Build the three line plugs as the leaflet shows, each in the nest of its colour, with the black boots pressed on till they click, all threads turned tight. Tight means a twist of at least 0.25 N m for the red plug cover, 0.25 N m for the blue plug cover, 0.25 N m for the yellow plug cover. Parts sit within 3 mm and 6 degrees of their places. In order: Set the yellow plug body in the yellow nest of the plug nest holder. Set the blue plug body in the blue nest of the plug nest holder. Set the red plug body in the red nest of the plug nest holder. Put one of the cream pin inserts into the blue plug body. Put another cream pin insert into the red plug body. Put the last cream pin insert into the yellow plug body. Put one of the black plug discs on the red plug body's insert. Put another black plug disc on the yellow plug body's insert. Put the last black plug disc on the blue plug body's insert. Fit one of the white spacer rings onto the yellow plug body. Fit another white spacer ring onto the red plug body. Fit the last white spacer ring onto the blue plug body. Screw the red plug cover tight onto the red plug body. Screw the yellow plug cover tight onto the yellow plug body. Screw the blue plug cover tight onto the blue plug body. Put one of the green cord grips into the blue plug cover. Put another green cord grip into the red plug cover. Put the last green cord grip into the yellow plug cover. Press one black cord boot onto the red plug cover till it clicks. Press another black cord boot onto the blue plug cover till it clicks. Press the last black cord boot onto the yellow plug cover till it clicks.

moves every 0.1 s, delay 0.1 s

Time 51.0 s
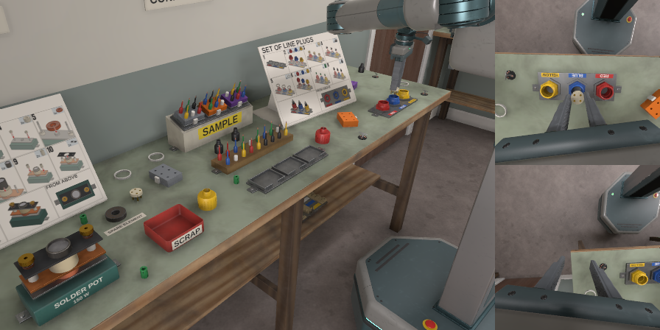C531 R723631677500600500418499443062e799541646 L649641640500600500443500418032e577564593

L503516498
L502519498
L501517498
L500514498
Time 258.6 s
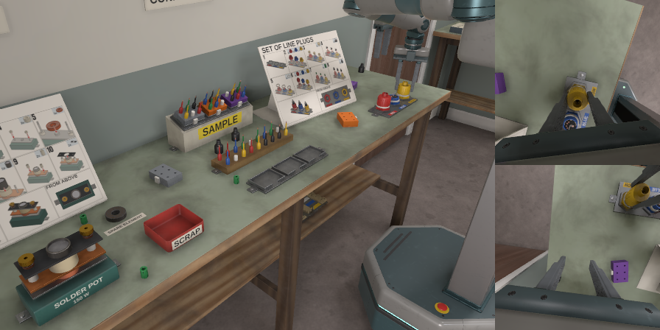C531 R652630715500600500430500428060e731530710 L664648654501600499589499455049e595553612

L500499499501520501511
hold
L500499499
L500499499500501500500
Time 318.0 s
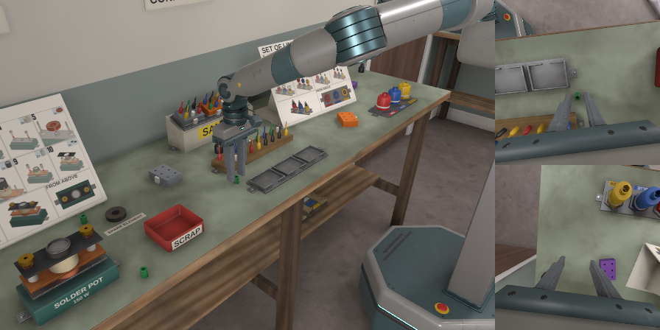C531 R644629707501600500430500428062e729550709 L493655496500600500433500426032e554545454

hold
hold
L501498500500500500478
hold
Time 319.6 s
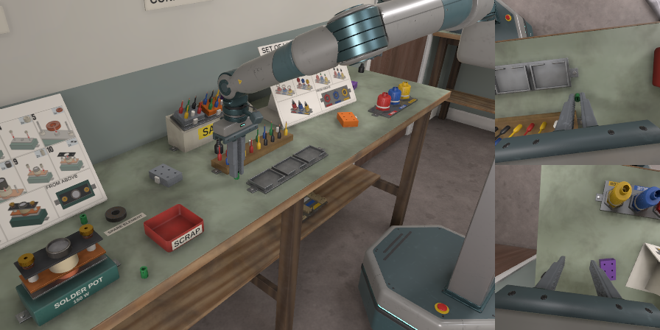C531 R644629707501600500430500428062e729550709 L493653497500600500433500426014e555545453

L539479535
L548488544
L552491548
L554492549
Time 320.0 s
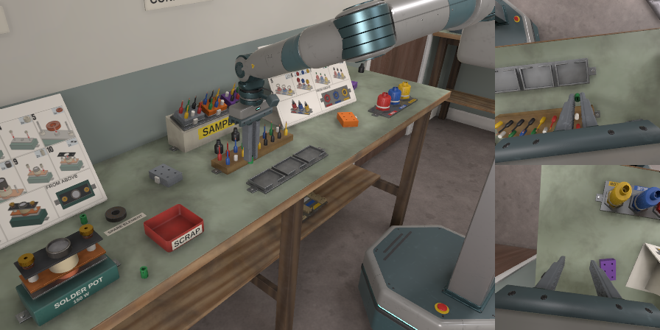C531 R645629707501600500430500428062e729550709 L505645508500600499433499426014e557542450

L555492549
L555493549e489502513
L555493549
L554493549
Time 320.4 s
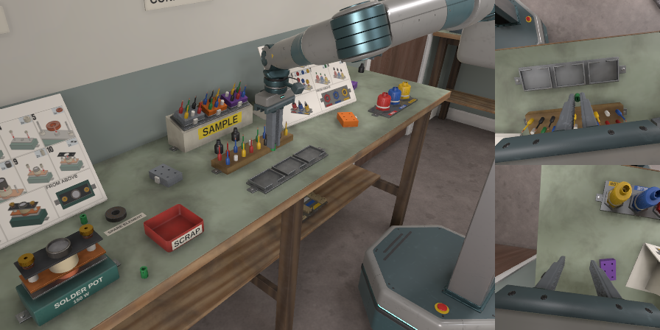C531 R644629707501600500430500428062e729550709 L520643522500600499433499426014e556543451

L555493549
L555493549
L555493549
L555493549e477510542
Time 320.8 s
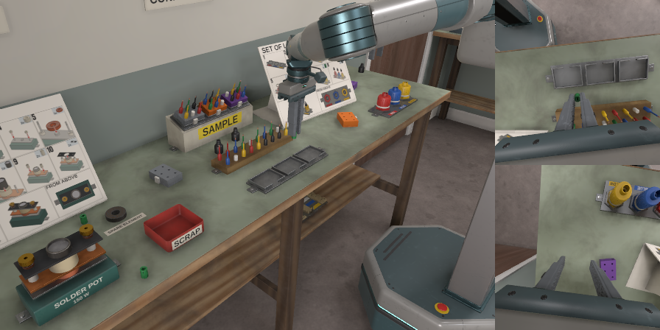C531 R645629707501600500430500428062e729550709 L540641540500600500433500426014e551545458

L554493549e476510548
L554492549
L554493549
L554493549
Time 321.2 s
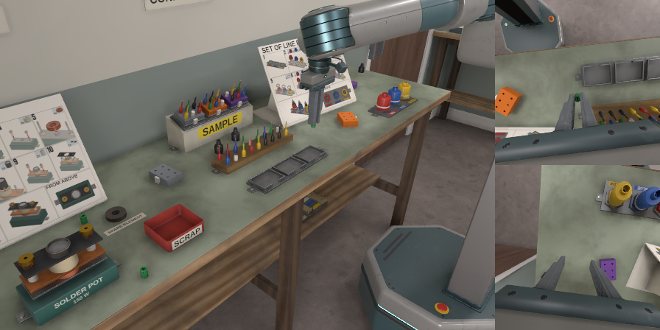C531 R645629707501600500430500428062e729550709 L557639555500600499433500426014e544548473

L554493549
L555493548e484514574
L555493548
L555493548
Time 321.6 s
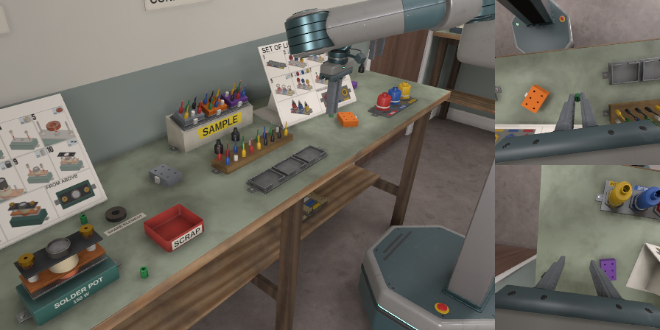C531 R645629707501600500430500428062e729550709 L575637571500600500433500426014e537553494

L554493549
L554493549
L554493549501500500500
L555493548e515511585
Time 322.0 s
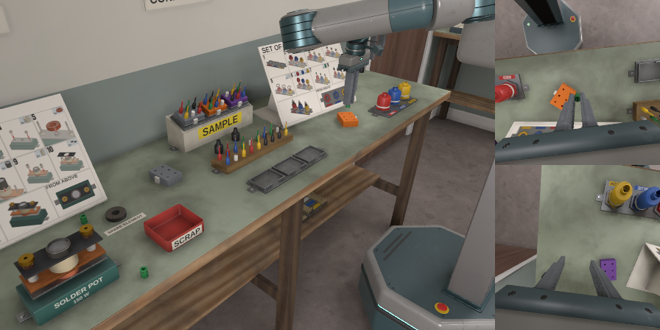C531 R645629707501600500430500428062e729550709 L592635587500600499433499426014e536558521

L554493548e519507583
L554493548
L554493548
L554493548
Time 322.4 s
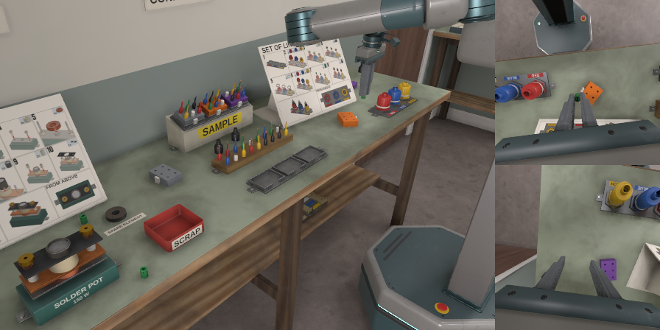C531 R645629707501600500430500428062e729550709 L607633601500600500433499426014e541561548

L554493548
L554493548
L554493548
L554493548
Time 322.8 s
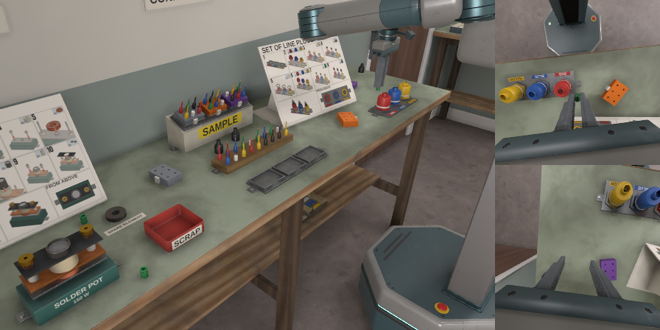C531 R645630707501600500430500428062e729550709 L627631619500600499433499426014e553564572

L553493547e546497555
L549495543
L543498537
L530504525
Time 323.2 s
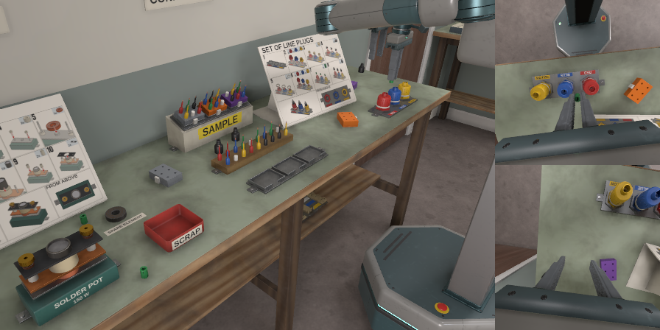C531 R645630707501600500430500428062e729550709 L642629633500600499433499426014e568563591

L517509514
hold
hold
L500501499
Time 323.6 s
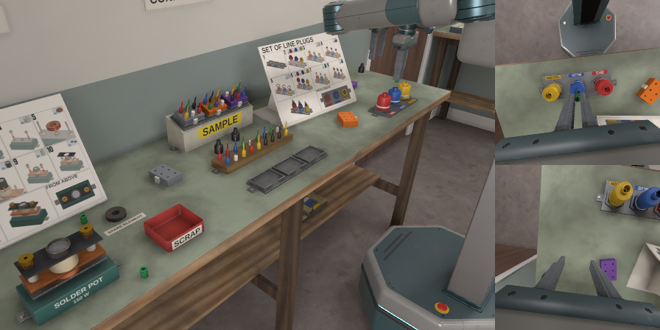C531 R645629707501600500430500428062e729550709 L649631640500600500433500426014e576565597

hold
hold
hold
hold
hold
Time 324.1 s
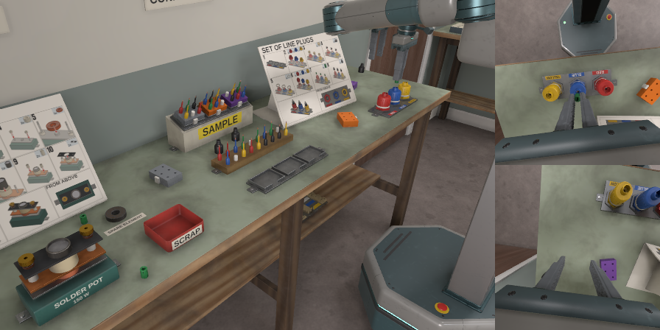C531 R645629707500600500430500428062e729550709 L649632640500600500433500426014e576565597

L499499498
L499499497
hold
L499499498
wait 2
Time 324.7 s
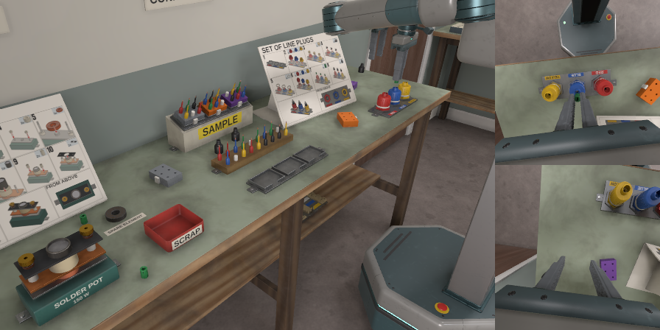C531 R645629707500600500430500428062e729550709 L649632639500600500433500426014e576565597

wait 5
L501505498
L502510498
L502514498
L501514499
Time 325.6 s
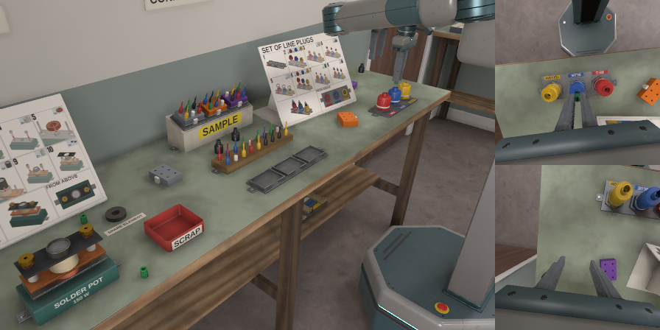C531 R645629707500600500430500428062e729550709 L649632639500600500433500426014e576566597

L500513499
L500511499
L500509498
L500507498
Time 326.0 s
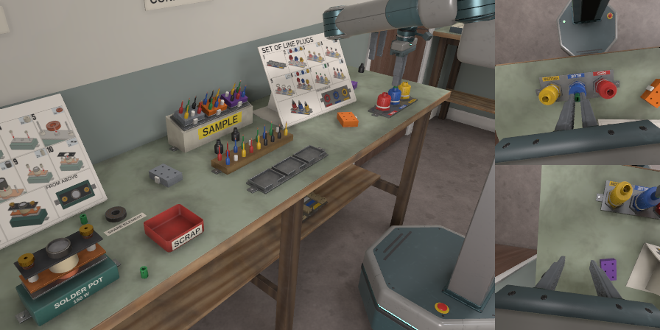C531 R645629707500600500430500428062e729550709 L649638639500600500433500426014e576569596

L500505499
hold
hold
R500499499
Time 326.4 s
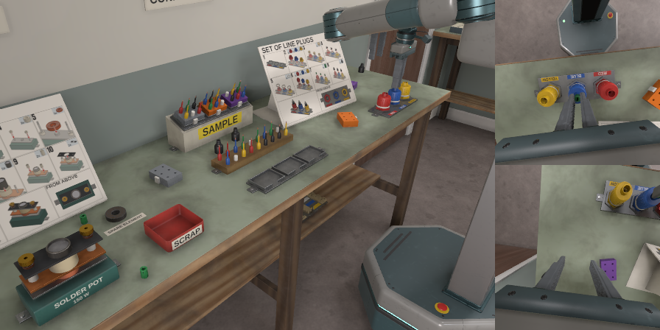C531 R645629707500600500430500428062e729550709 L649640639500600500433500426014e577570596

hold
hold
L500500499500500500514
hold
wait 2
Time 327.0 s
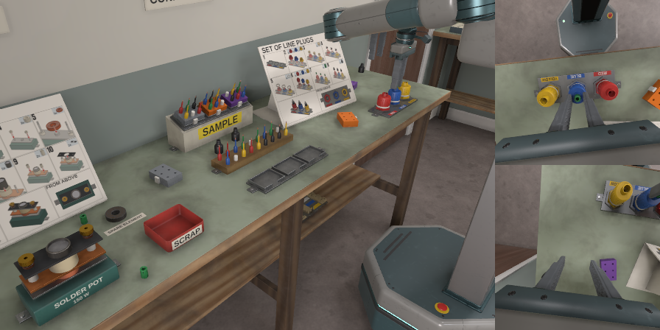C531 R645630707500600500430500428062e729550709 L649640639500600499433500426028e577570596

L500496498
L500490498
L495482494
L487475486501501500500
L478473476500502500500
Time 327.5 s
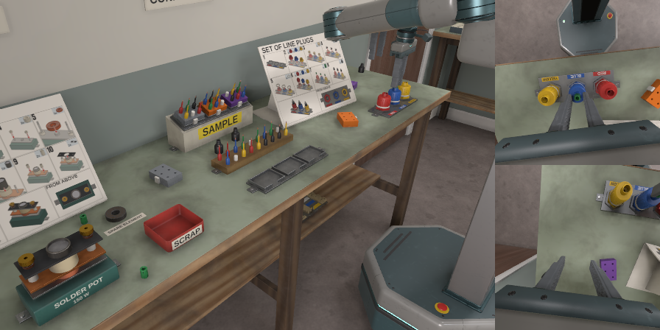C531 R645629707500600500430500428062e729550709 L649637639500600500433500426028e576569596

L469476468500503500500
L468482466e467487472
L473488471500502500500e472489475
L483492480
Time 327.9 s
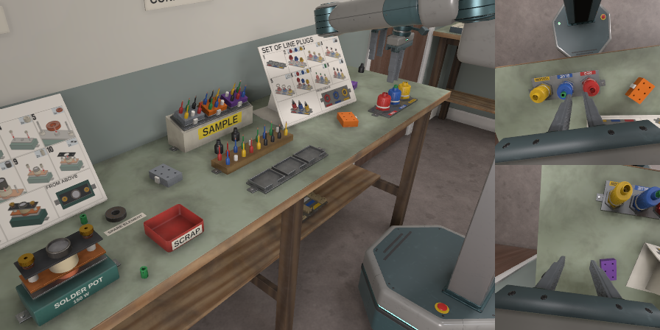C531 R645629707500600500430500428062e729550709 L641630631500600500431500427028e567564589

L491495489
hold
hold
hold
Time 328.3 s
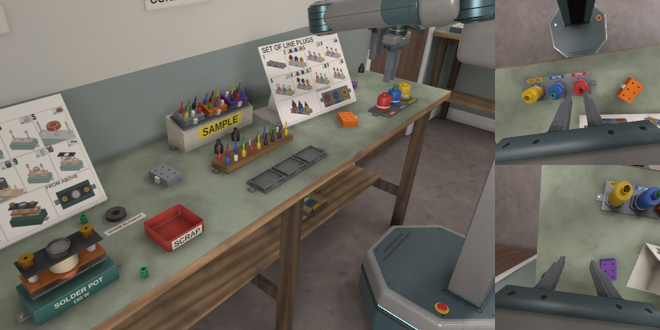C531 R645630707500600500430500428062e729550709 L636628626500600500431500428028e562562585

hold
B499503499
B496512496
B493524491
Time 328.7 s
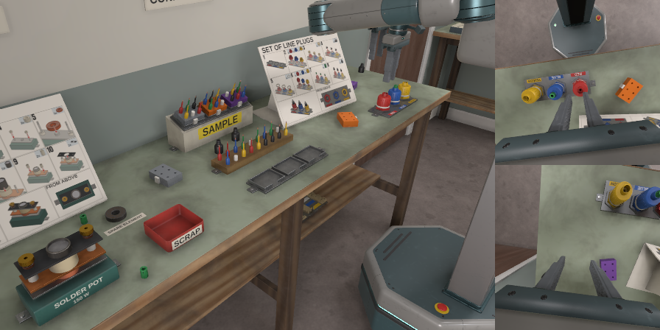C531 R645630707500600500430500428062e729550709 L636628626500600500430500428028e562562584

L499499496 B489536486
B486546482
B484554480
B483558478
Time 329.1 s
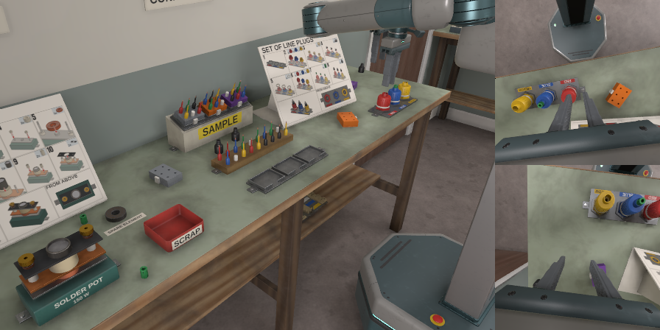C531 R644629693500600500427500432062e728550694 L631628612500600500427500431028e556562576

B482559477
B483557478
B485553480
B487546482
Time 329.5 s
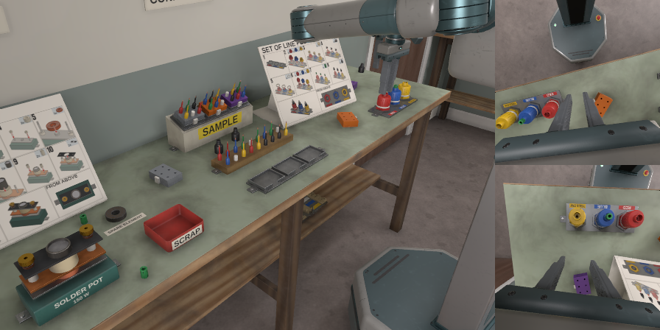C531 R641629672500600500423500437062e725550667 L623628593500600500423500437028e546562562

B489537486
B492525490
B496512495
hold
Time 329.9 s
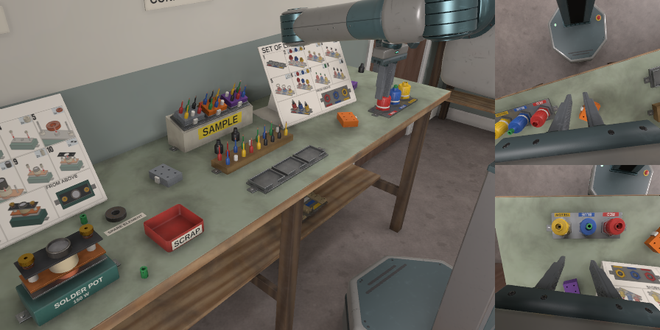C531 R638629660501600500420501440062e722550650 L617628582500600501420501440028e539562553

R502501501500500501500
R501500500
hold
hold
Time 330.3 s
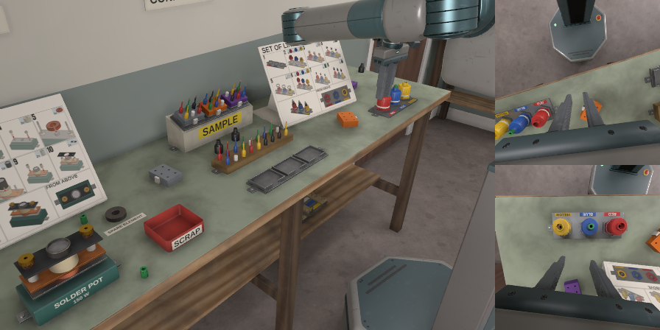C531 R639630662500600500420500440062e723550650 L618628583500600500420500440028e538562553

hold
hold
hold
hold
